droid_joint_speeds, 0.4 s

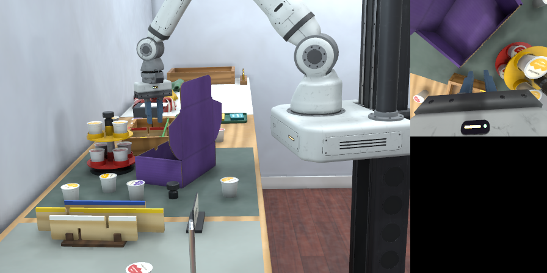R joints 27 35 110 0 34 -131, 508 -228 151, 0 -1 -100, 97 25 0, 24. Torso joints 583. Base. Camera 619 1427 509, -16 -96 -25, -98 17 -3

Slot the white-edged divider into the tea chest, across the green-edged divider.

[-0.48, -0.02, 0.06, 0.01, -0.04, 0.04, 0.79, 0.000, 0.000, 0.000, 0.000]
